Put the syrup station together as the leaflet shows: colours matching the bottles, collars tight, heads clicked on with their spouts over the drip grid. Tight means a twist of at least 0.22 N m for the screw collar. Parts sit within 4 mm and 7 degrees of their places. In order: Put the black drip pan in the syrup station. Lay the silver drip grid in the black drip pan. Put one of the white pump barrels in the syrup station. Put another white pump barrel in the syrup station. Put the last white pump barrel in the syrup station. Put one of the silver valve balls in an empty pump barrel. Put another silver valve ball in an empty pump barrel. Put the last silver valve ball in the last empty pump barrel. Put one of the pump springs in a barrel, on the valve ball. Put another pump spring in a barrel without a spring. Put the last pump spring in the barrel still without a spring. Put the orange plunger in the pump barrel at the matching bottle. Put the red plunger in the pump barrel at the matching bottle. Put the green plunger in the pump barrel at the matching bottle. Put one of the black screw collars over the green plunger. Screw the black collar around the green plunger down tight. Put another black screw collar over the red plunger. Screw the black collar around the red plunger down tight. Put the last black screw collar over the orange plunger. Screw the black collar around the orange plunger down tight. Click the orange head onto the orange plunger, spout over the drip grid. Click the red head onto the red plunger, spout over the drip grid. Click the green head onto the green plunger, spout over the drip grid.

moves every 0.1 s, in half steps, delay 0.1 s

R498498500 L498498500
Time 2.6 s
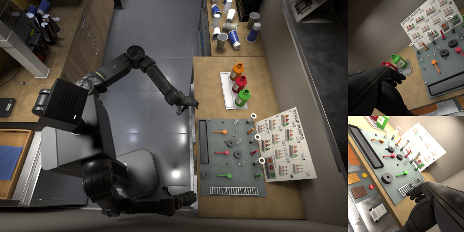C565 R509775249500600500595500531081t513490603i518589604m503590605r489590602l476588586e416751238 L517742369500600501405500469080t513510603i518411604m503410605r489410602l476412586e442683416

B501503497
B504510491
B508520481
B512530471
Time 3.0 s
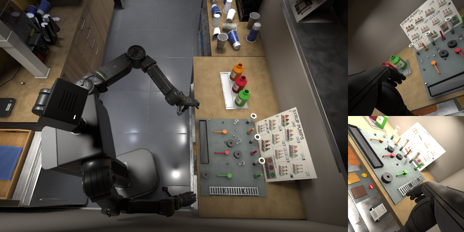C565 R508775249500600501595500530081t513490603i518589604m503590605r489590602l476588586e415751240 L518742369500600501404500470080t513510603i518411604m503410605r489410602l476412586e444683417

L497502512 B517540462
B521548455
B524555448
B526559443
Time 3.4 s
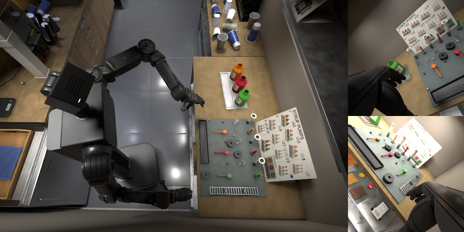C565 R503774256500600500598500519081t513490603i518589604m503590605r489590602l476588586e411751254 L526742374500600501402500481080t513510603i518411604m503410605r489410602l476412586e456683428

B527562440
R498500500 B528564438
B528564438
B528562440
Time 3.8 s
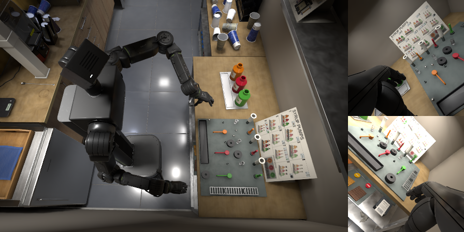C565 R496775265500600500600500501081t513490603i518589604m503590605r489590602l476588586e405751279 L540742377500600501400500499080t513510603i518411604m503410605r489410602l476412586e480683442

B526559444
B523554448
B520547454
B517539462
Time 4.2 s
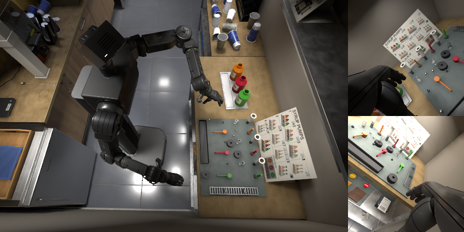C565 R492774275500600500599500485081t513490603i518589604m503590605r489590602l476588586e404751303 L553742379500600501401500515080t513510603i518411604m503410605r489410602l476412586e505683452

B513530472
B508520481
B503510491
hold
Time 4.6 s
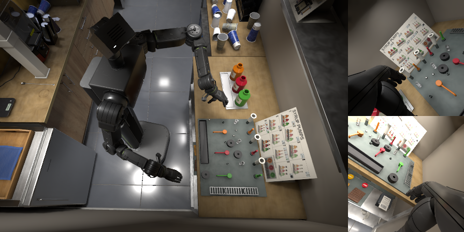C565 R491774279500600500598500478081t513490603i518589604m503590605r489590602l476588586e405751317 L559742378500600501402499522080t513510603i518411604m503410605r489410602l476412586e520683456

hold
hold
hold
hold
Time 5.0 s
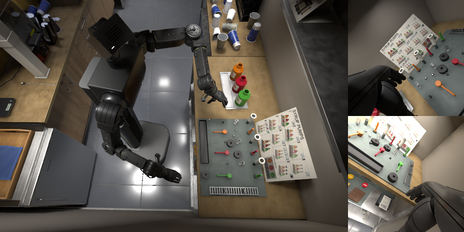C565 R490775279500600500598500478081t513490603i518589604m503590605r489590602l476588586e405751317 L558742377500600501402500522080t513510603i518411604m503410605r489410602l476412586e519683456

hold
hold
hold
hold
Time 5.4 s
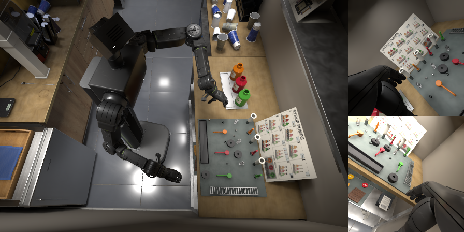C565 R490775279500600500598500478081t513490603i518589604m503590605r489590602l476588586e405751317 L559742378500600501402500522080t513510603i518411604m503410605r489410602l476412586e519683456

hold
hold
R512490501496500491500e496496491
R526480502492500482500e488494487
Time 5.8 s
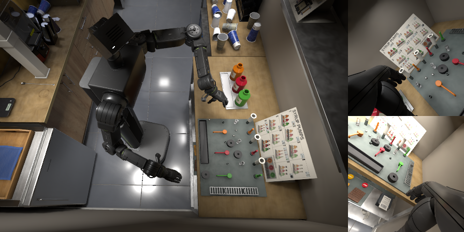C565 R490775279500600500598500478081t513490603i518589604m503590605r489590602l476588586e405751317 L559742378500600501402500522080t513510603i518411604m503410605r489410602l476412586e519683456

R542466503486500470500e493498496
R552458505482500461500e492498498
R556448506481500457500e492498500
R555444510481500455500e494500507
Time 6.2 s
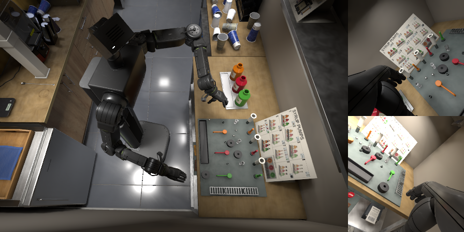C565 R500768279521597490595478479081t513490603i518589604m503590605r489590602l476588586e403750316 L559742378500600501402500522080t513510603i518411604m503410605r489410602l476412586e519683456

R551438511481500455500e507506526
R546434512482500453500e514512540
R542430515482500453500
R537428516482500453500
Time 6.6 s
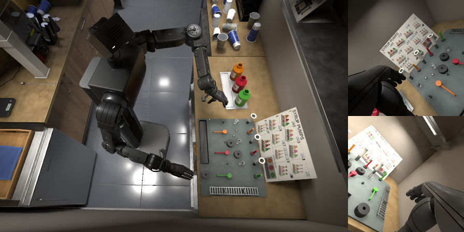C565 R508758280542589482587455482081t513490603i518589604m503590605r489590602l476588586e404751319 L559742378500600501402500522080t513510603i518411604m503410605r489410602l476412586e519683456

R533424519483500453500
R526422520483500453500
R522420521483500453500
R515420524483500453500
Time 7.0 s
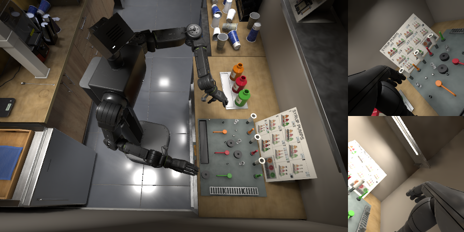C565 R515745283564572474572431488081t513490603i518589604m503590605r489590602l476588586e405752324 L559742378500600501402500522080t513510603i518411604m503410605r489410602l476412586e519683456

R511418525486500452500
R504416528486500452500
R498416528486500452500
R494416529488500452500
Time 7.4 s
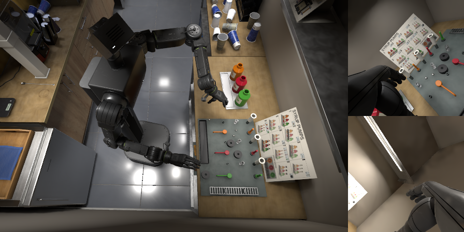C565 R518728288583546468547412495081t513490603i518589604m503590605r489590602l476588586e404752326 L559742378500600501402500522080t513510603i518411604m503410605r489410602l476412586e519683456

R487416530488500452500
R481416531488500452500
R475418531488502452500
R470420532490502451500
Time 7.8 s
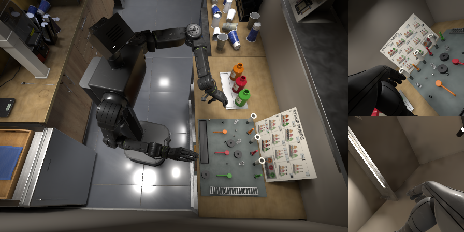C565 R516714292591522465524403501081t513490603i518589604m503590605r489590602l476588586e403752326 L559742378500600501402500522080t513510603i518411604m503410605r489410602l476412586e519683456

R464422533490500451500
R460424534490500451500
R454426533490500453500
R450430532490500453500
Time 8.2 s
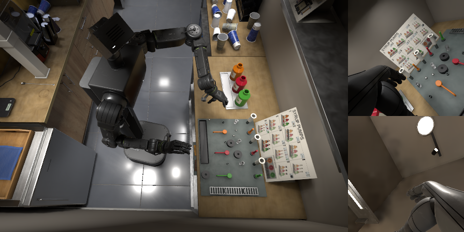C565 R510700298593494464496400506081t513490603i518589604m503590605r489590602l476588586e402752327 L559742378500600501402500522080t513510603i518411604m503410605r489410602l476412586e519683456

R444434533490502451500
R439438534492502451500e498498483
R436442533492502451500e494496470
R436446531492500451500e494492454
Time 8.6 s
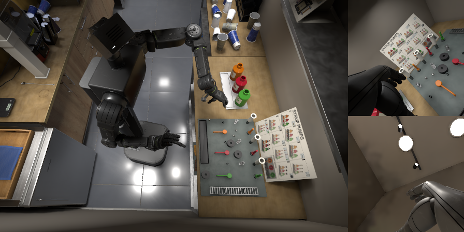C565 R500688303587467464468406511081t513490603i518589604m503590605r489590602l476588586e401751326 L559742378500600501402500522080t513510603i518411604m503410605r489410602l476412586e519683456

R439456526493500458500e498492454
R449466520495500464500e501494467
R466480513e502498482
Re506500493
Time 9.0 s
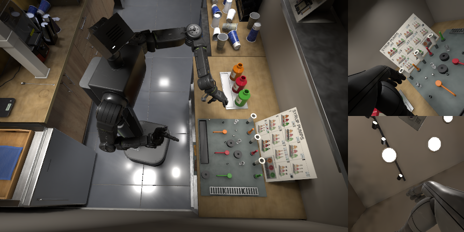C565 R490680307576446465447416514081t513490603i518589604m503590605r489590602l476588586e399750320 L559742378500600501402500522080t513510603i518411604m503410605r489410602l476412586e519683456

R493496503499502496500
R498498502
hold
hold
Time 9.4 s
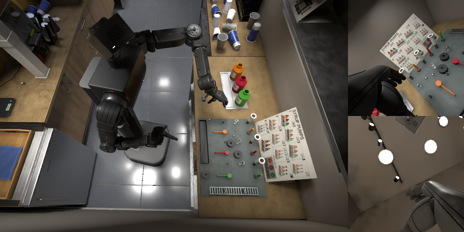C565 R489679308574443465445418515081t513490603i518589604m503590605r489590602l476588586e400750319 L559742378500600501402500522080t513510603i518411604m503410605r489410602l476412586e519683456

R498506502 L498504502
R496516501e501516496 L498516502e500518498
R498530502e501532496 L498530502e500532498
R498544500e502546498 L498544500e500546498
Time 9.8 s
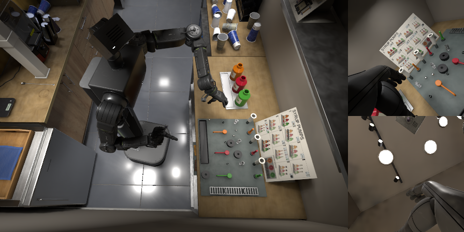C565 R489681308574443465445418515081t513490603i518589604m503590605r489590602l476588586e400750319 L559744378500600501402500522080t513510603i518411604m503410605r489410602l476412586e519683456

R498556500e498548500 L498556500e500554498
R498560500e498550500 L498558500e500556498
R498558502e498552500 L498558502e500556498
R498554502e500552500 L498552502e500554500
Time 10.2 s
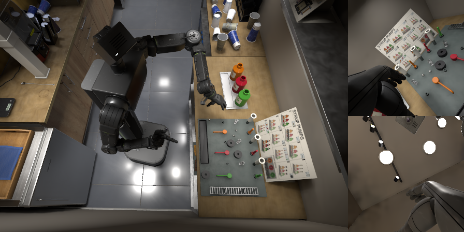C565 R489691308574443465445418515081t513490603i518589604m503590605r489590602l476588586e399758319 L559753378500600501402500522080t513510603i518411604m503410605r489410602l476412586e519692456

R498548502e502552500 L498548502e500552500
R498548502e502552500 L498548502e500550498
R498550502e502552500 L498550500e500550498
R496548499e502552500 L498548500e500550498
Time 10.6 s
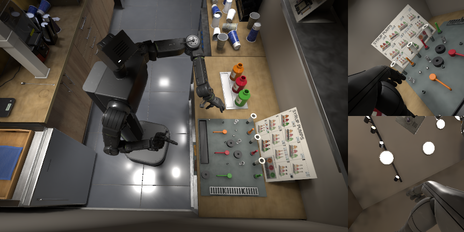C565 R489700308574443465445418515081t513490603i518589604m503590605r489590602l476588586e399767319 L559762378500600501402500522080t513510603i518411604m503410605r489410602l476412586e519701456

R496550499e502552498 L498548500e500552498
R498552500e500552498 L498550502e500554500
R498552502e500552498 L498552502e500554500
R498548502e502552500 L498550502e500552500
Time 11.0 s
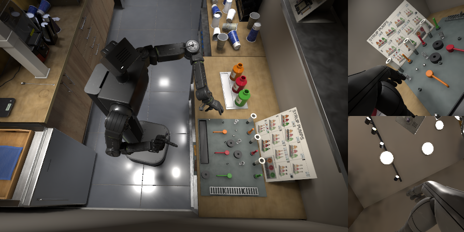C565 R489709308574443465445418515081t513490603i518589604m503590605r489590602l476588586e399776319 L559771378500600501402500522080t513510603i518411604m503410605r489410602l476412586e519710456

R498546502e502552500 L498548500e500550498
R498548502e502552500 L498546500e500548498
R498550502e502552500 L498548500e500550498
R498546500e504552501 L498544502e500548500
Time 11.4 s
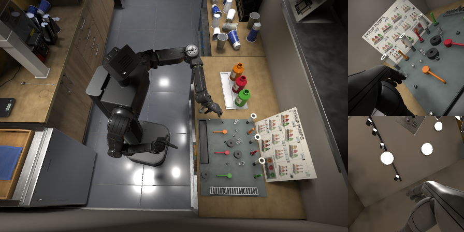C565 R489717308574443465445418515081t513490603i518589604m503590605r489590602l476588586e399785319 L559780378500600501402500522080t513510603i518411604m503410605r489410602l476412586e519719456

R498534500e506552499 L498534502e500542500
R498520500e506536499 L498520502
hold
hold
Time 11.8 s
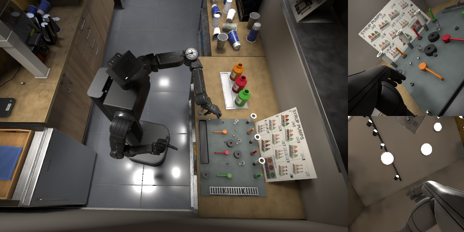C565 R489723308574443465445418515081t513490603i518589604m503590605r489590602l476588586e400793319 L559785378500600501402500522080t513510603i518411604m503410605r489410602l476412586e519726456

hold
L489508483500496500500t500497501i500503501m500503500r500503500l500502501
R498500502 L479516465500492500500t500496501i500505501m500505500r500505500l500503502
L465530435500486500500t500495501m500505500r500505500e516498426
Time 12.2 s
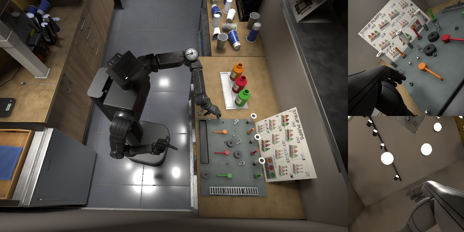C565 R489723308574443465445418515081t513490603i518589604m503590605r489590602l476588586e400794319 L558786376500600501402500521080t513509604i518413605m503412605r490412602l476413586e519726456

Re500500500 L453540412498480500500t500495500i500505500m500505500r500505500e517484391
L446546398498476500500t500495501i500502500m500501500r500504500l500504502e514472362
L444544398498476500500t500481501i500509501m500505500e504470360
L453536416500480500500t500496500i500502500m500501500e495488380
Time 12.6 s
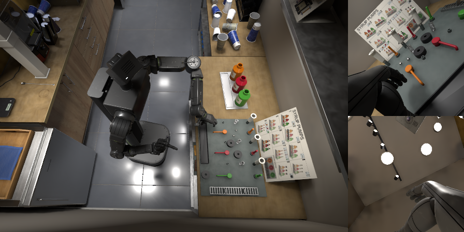C565 R489723308574443464445418515081t513490603i518589604m503590605r489590602l476588586e400794319 L551793362500600500400500509072t513502605i518418605m503417605r490418602l476417588e522725439

L466526439500486500500t500486500i500508501m500505500e492506414
L481514467t500509499i500497499m500501500e494512454
Lm500499500
Li500495499m500498500
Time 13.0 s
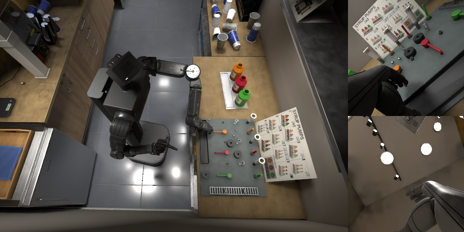C565 R489723308574443465445418515081t513490603i518589604m503590605r489590602l476588586e400794319 L545798351500600500400500501061t513495605i518423606m503421605r490418602l476418589e522724423

Lm500499500
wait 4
L497498503
hold
hold
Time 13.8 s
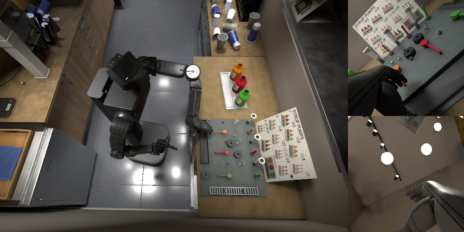C565 R489723308574443465445418515081t513490603i518589604m503590605r489590602l476588586e400794319 L545798351500600500400500501070t513502605i518419605m503419605r490418602l476418589e522724422

L500498502
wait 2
L500522502
L500544502500498498500
L500558502
